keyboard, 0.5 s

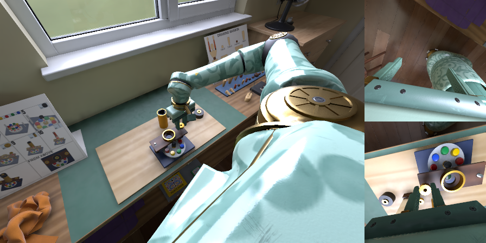R -5 494 402, 0 100 0, -78 0 -63, 27. L -308 653 -216, 0 100 0, 61 0 79, 110. Base. Head -52 49. Camera 1326, 0 76 65, 100 0 0

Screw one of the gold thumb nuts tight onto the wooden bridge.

R> f11 x12
